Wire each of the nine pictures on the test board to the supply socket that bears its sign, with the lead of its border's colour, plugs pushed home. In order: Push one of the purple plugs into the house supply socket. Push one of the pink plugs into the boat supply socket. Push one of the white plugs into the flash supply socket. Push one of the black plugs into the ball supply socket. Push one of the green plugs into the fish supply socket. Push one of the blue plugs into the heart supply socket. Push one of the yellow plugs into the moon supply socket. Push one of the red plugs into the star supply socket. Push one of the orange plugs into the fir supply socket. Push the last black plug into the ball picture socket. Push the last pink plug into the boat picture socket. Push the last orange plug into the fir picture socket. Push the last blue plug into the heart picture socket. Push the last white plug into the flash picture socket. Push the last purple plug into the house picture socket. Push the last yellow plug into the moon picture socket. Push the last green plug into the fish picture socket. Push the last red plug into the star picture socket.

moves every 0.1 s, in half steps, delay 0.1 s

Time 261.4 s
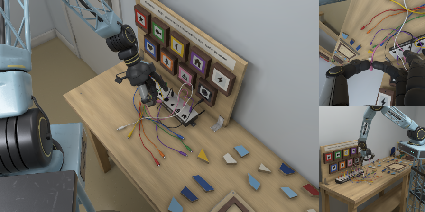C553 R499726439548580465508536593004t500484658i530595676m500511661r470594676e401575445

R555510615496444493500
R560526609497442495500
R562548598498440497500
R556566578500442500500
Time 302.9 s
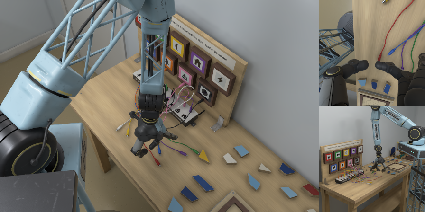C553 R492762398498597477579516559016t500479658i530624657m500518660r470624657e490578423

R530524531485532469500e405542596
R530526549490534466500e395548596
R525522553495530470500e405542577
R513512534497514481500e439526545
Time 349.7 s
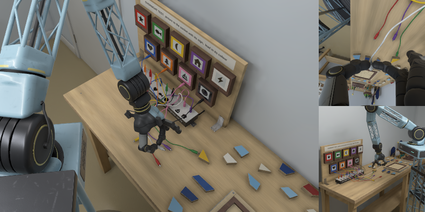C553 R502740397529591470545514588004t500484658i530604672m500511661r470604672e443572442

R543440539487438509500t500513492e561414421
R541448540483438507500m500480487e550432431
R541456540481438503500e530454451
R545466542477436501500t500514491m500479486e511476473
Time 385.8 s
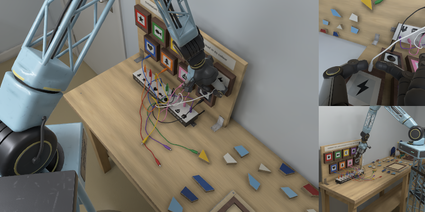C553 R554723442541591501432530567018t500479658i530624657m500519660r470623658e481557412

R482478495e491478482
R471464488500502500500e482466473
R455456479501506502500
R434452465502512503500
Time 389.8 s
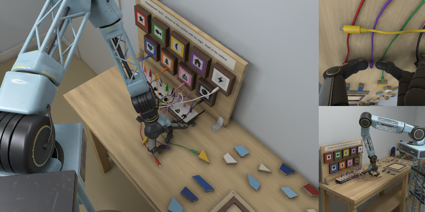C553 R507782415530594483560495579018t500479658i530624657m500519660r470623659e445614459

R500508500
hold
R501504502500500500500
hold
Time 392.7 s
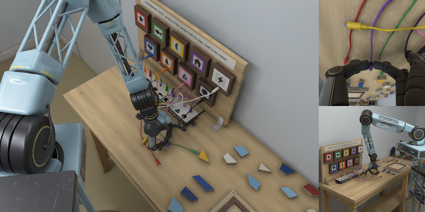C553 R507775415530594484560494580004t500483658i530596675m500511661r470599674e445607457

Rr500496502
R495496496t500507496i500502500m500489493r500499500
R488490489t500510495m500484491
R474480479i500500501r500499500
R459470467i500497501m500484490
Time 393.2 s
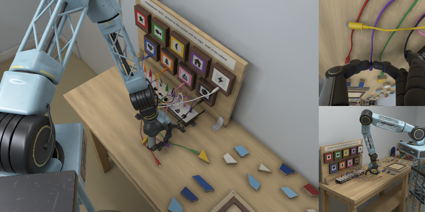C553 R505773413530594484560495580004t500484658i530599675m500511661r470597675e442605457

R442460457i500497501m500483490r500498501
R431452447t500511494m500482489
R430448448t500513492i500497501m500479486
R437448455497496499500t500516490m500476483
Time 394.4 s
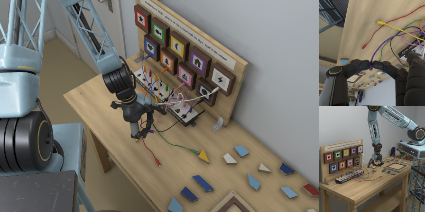C553 R492736416533593488528503596004t500484659i530597675m500511662r470597675e423567441

R531440551486444500500m500469476
R528446553484442501500t500520486m500468475
R529452555483440499500m500467474
R532458556484440498500t500521485
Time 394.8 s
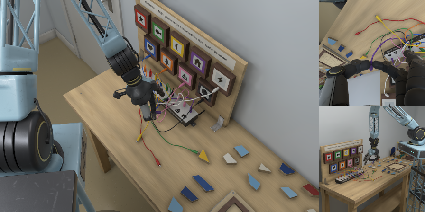C553 R497726425536593492492512599004t500485659i530595676m500511662r470595676e425555432

R536466562484444498500
R544472569486448497500e557474470
R559484574488456496500e568488479
R565496577491464497500e573504490
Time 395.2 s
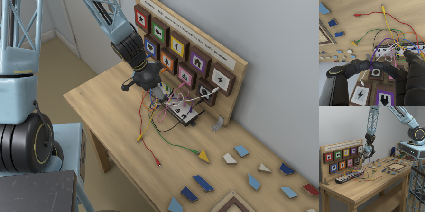C553 R507719440540591497452524585004t500485659i530595676m500511662r470595676e436550426

R567506576491472497500e580516495
R572512572492476498500e581524499
R570514562494480499500e575526501
R561512553497484499500e563524501
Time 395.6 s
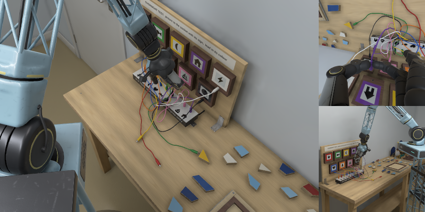C553 R521722455542591498438530573004t500485659i530595676m500511662r470595676e454554425

R545508540499490498500
R529504526
R516502513502498499500
R507500507t500518488i500497501m500471478r500498501
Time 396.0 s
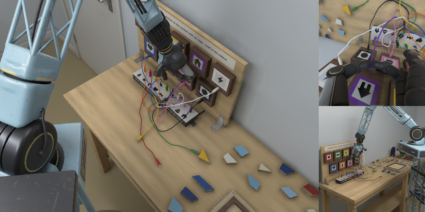C553 R529723461543590499435531570004t500485659i530595676m500511662r470595676e461557425

Rt500515490i500493503m500476483r500493503
Rt500511493m500481488
Ri500498501m500482488r500498501
Ri500502499r500502499
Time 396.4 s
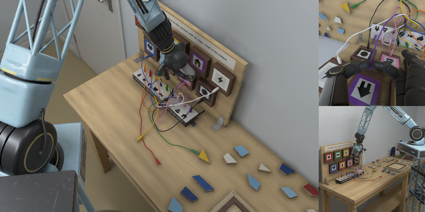C553 R529723462543590500435531570004t500485659i530589678m500511662r470589678e460557425

hold
R505498504499500503500i500504499r500503499
R513498508498500504500
R519498511499500506500
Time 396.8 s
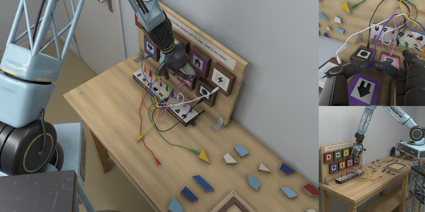C553 R530723463542591500435530570004t500485659i530594677m500511662r470593677e464557423

R518500512499500506500r500501499
R513500513
R510500508
R507500507
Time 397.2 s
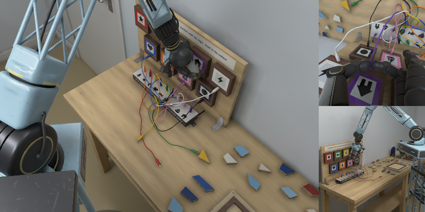C553 R533723465539592499434529569004t500485659i530594677m500511662r470594676e470558421

R506500506
R505500504
R505500504
R505500504
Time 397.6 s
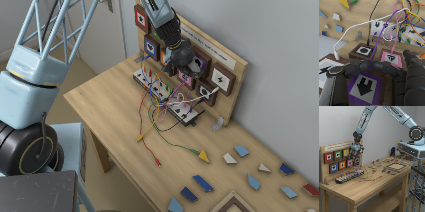C553 R534723466539592499434529569004t500485659i530594677m500511662r470594676e471559421

R506500506
Rt500512493i500500499m500480487
Rt500514492m500477485r500501500
Rt500516490m500474482
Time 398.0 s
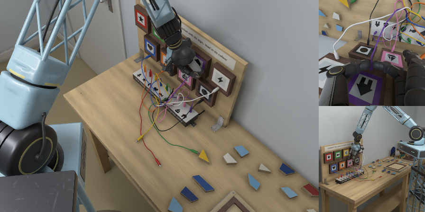C553 R535723466539592499434529569004t500485659i530594676m500511662r470594676e472559421

Rt500518488i500501500m500472479
Rt500520486m500468475
R502498503500498500500t500521485m500467473
R502498506
R503498508498496501500
R504500509
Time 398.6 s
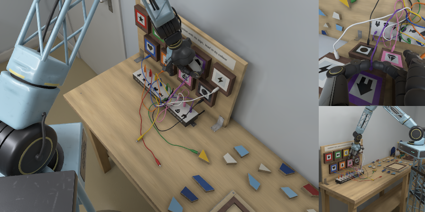C553 R535723466539592499433529568003t500485659i530595676m500511662r470595676e472559420

R505500511500496500500
R505500511501496502500
R508500512501496502500
R509502511
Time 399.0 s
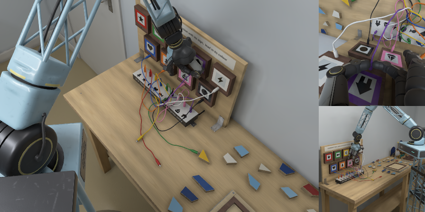C553 R535723467539592499432529567003t500485659i530595676m500511662r470595676e474559420

R509502511500498500500
hold
R503500508
R501498504
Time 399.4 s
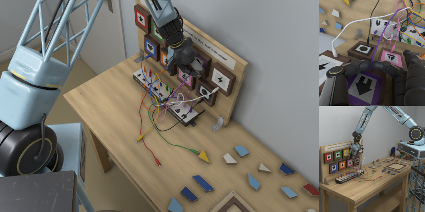C553 R536723467539592500431529566003t500485659i530595676m500511662r470595676e474560420

R498498504
hold
hold
Rt500516490m500475483
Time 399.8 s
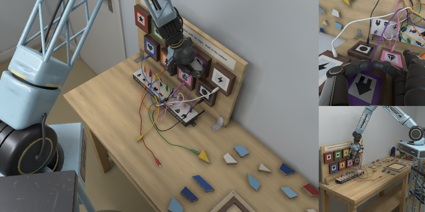C553 R536723467539592500431529566003t500484659i530595676m500511662r470595676e474560420

Rt500505497m500492496
Rt500499500m500500501
Rm500501500
Rt500499500
Rt500499500m500502500
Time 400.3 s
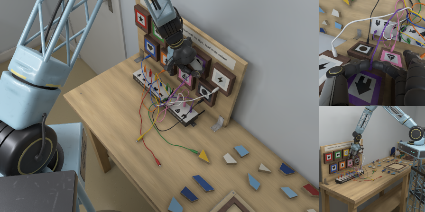C553 R535723468539592500431529566005t500483659i530595676m500511662r470595676e474559420

R500500500t500496500m500504500
Rt500493499i500511494m500509499r500507497
Ri500517491m500507498r500523486
Rt500498499i500517490r500522486
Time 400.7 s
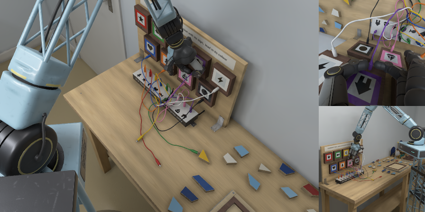C553 R535723468539592500431529566019t500477658i530607670m500519661r470609669e474559420

Ri500516489m500501499r500520486
Rt500501500i500514490r500511491
Rt500501500i500510492r500506495
Ri500506495
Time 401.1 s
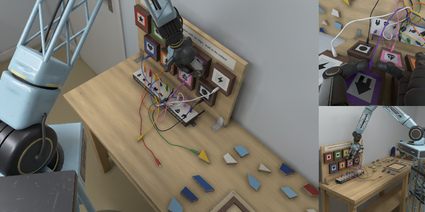C553 R535723468539592500431529566018t500478658i530623659m500520660r470623658e474559420

R497498499r500502499
R497496499
R496494498
R491488497
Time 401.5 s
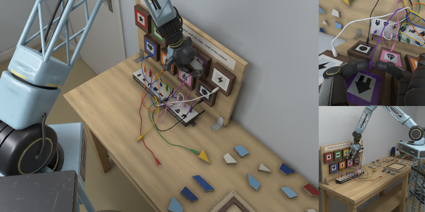C553 R535722468539592500431529566018t500478658i530625657m500520660r470625657e473559419

R484478494
R475464488500502500500
R467454479501508502500
R451454463504520502500
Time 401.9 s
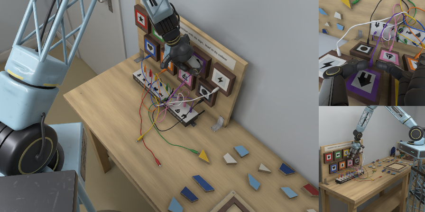C553 R529715464538592499433528569018t500478658i530625657m500520660r470625657e470553416

R442462449505532504500
R430478438507544507500
R423492431508554509500e470468477
R419504429507562507500e468476485
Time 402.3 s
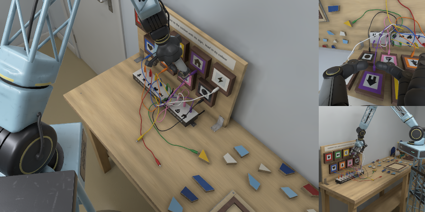C553 R517711453534594495454522586018t500478658i530625657m500520660r470625657e461544410

R418508430507566507500
R421514439508566504500
R431518447507566503500
R445524457506566501500
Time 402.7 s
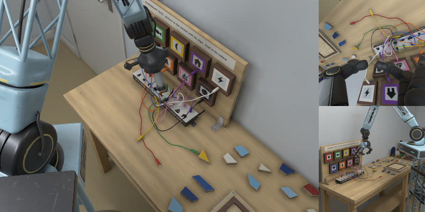C553 R499714439526595485503514599018t500478658i530625657m500520660r470625657e454542411

R456528467504564499500
R465532473505564497500
R471532478504564495500
R472532483504564492500
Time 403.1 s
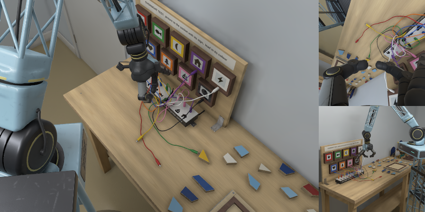C553 R493719434521596479542510590018t500478658i530625657m500520660r470625657e449545417

R473534482504564492500
R472534480504564492500
R472532480503564493500
R473530482503564493500
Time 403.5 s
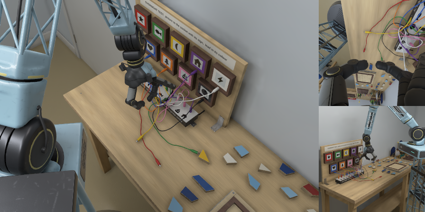C553 R487726430515595473579505562018t500478658i530625657m500520660r470625657e446551424

R475532483503564493500e505524523
R476530482503562493500e512524521
R478530481501562494500e517522518
R477528484502564496500e522522512
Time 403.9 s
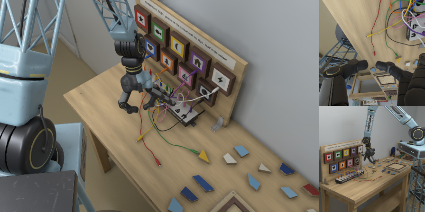C553 R482732426507595470598499520018t500478658i530625657m500520660r470625657e447556429

R477532484502564496500
R484538487502564499500
R489552491500564500500
R498576497497562499500
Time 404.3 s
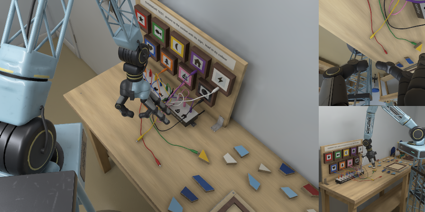C553 R478740423495595470597497474018t500478658i530625657m500520660r470625657e454563432

R506594501496560501500
R512604507496556501500
R514596507498548501500
R509560503500528500500
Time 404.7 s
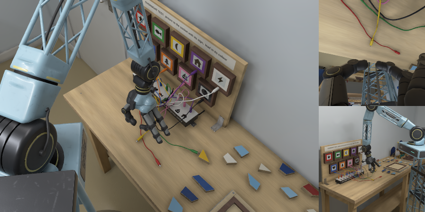C553 R479760424483594470579495439018t500478658i530625657m500520660r470625657e468582439

hold
hold
hold
hold
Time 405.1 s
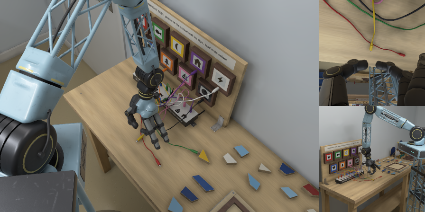C553 R480763424482594472576495435018t500478658i530625657m500520660r470625657e470584439

R501504502
R501520502500508500500
R504534502498514501500
R506530501498512501500
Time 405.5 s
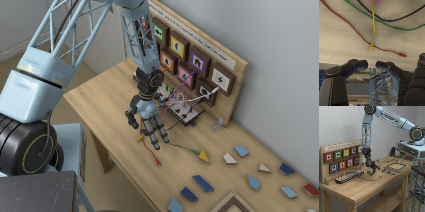C553 R480767424480594472573495432018t500478658i530625657m500520660r470625657e472588440

R503514501
hold
hold
hold
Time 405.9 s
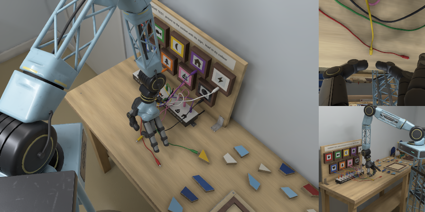C553 R480768425479594472572495430018t500478658i530625657m500520660r470625657e473589440

R498516497504502495500
R493532493509502492500
R489550491513500487500
R492556491513500487500
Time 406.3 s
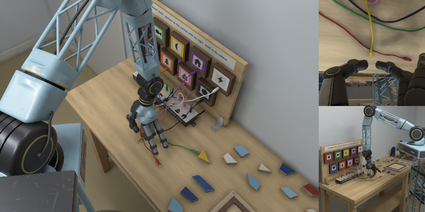C553 R479774424484596477571495430018t500478658i530625657m500520660r470625657e476593440

R495550496509500489500
R501534502
R509518511
R517508518
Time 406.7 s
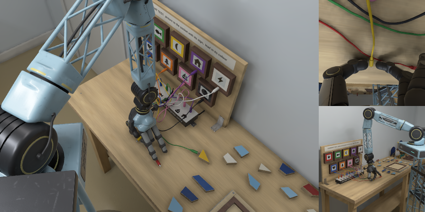C553 R480782424489598481571494430018t500478658i530625657m500520660r470625657e480599441

R520502520
R515502516
hold
R501504502m500500501
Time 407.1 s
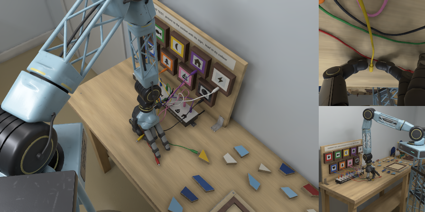C553 R483782427489598481571495429018t500479658i530625657m500519660r470625657e479599442

R499504498
hold
hold
R497498495
R494492494
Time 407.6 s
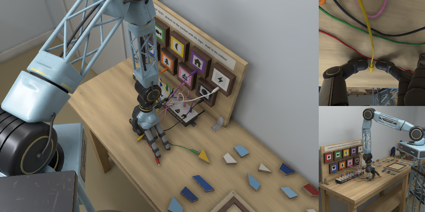C553 R483782427489598481571495429017t500479658i530625657m500519660r470625657e479599442

R494492494m500500501
hold
hold
Rm500500499
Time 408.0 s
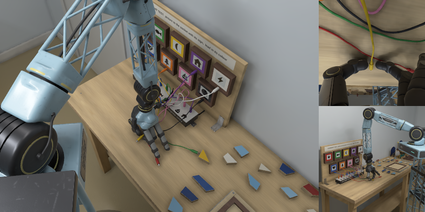C553 R482781426489598481571495429018t500479658i530625657m500519661r470625657e479598441

hold
hold
Rt500503500m500496500
Rt500505500m500495500
Rm500495500
